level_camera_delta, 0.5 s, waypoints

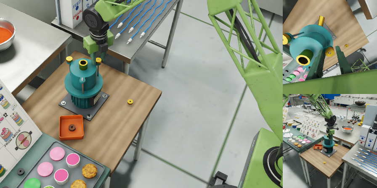R -61 957 908, 1 100 0, 81 0 59, 34. Base. Camera 1190, 10 78 62, 99 -12 0

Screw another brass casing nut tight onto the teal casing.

R500500500500500500466 B500500500
